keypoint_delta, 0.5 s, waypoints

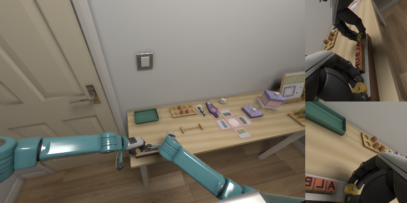R 83 626 298, -1 100 0, 34 0 94, 18, tips 14 32 123, 24 64 124, 6 65 124. L -78 626 266, 0 100 0, -79 0 -61, 18, tips 16 -31 124, 23 -64 125, 6 -64 125. Base. Head -11 44. Camera 669, 0 70 71, 100 0 0

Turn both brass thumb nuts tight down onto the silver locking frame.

R499497500503501496502501506t499499500i500503500m500502500 L501497500499500495503500505t500503500i500497500m500497500 B500500500 E500500
